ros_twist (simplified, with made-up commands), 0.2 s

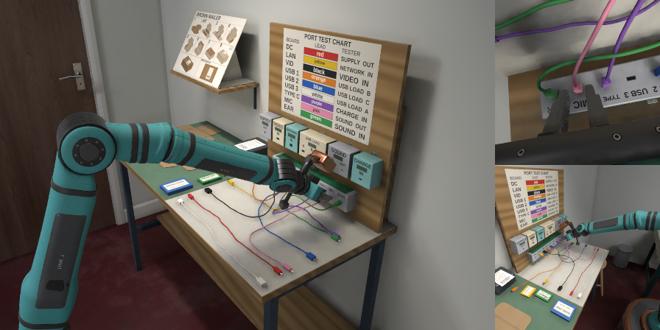R 929 -216 91, 81 -9 -58, 11 99 0, 23. Base. Camera -30 -951 781, 58 68 -44, 76 -65 -1

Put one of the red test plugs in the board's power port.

twist: {linear: {x: -0.164, y: 0.007, z: 0.071}, angular: {x: -0.03, y: 0.03, z: -0.27}}
gripper: {position: 0.023}
cmd_vel: {linear: {x: 0.000, y: 0.000}, angular: {z: 0.00}}
